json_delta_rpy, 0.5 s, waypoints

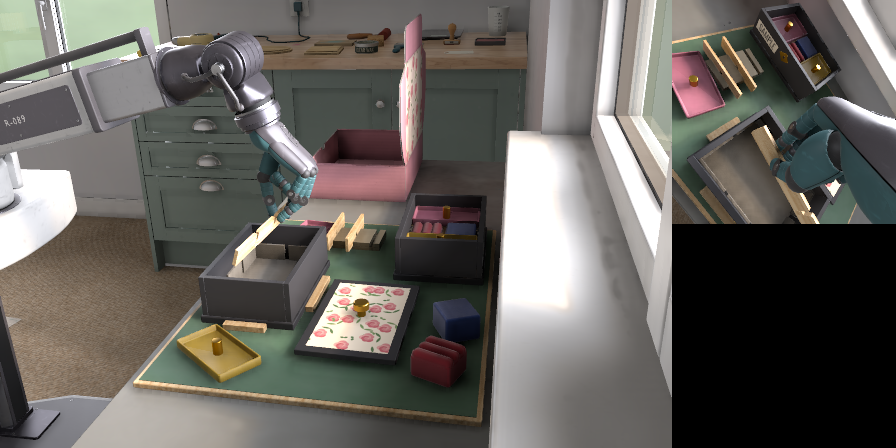R 648 -83 127, -27 -13 -95, 93 24 -30, 1, tips 15 39 122, 23 59 122, 4 52 123, -8 28 64, -17 31 56. Base. Camera 939 -1020 502, -20 90 -38, 98 20 -4

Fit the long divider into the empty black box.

{"arm": {"position": {"x": -4.7, "y": 7.7, "z": -11.1}, "rotation": {"roll": 0.0, "pitch": -2.7, "yaw": 6.2}, "grip": 0.00, "thumb": {"thumb_x": -0.6, "thumb_y": 11.3, "thumb_z": -4.2}, "index": {"index_x": -0.1, "index_y": -1.7, "index_z": -0.2}, "middle": {"middle_x": 1.2, "middle_y": -9.6, "middle_z": -4.7}, "ring": {"ring_x": -0.3, "ring_y": 0.2, "ring_z": -1.6}, "little": {"little_x": 0.8, "little_y": 0.1, "little_z": 0.7}}}
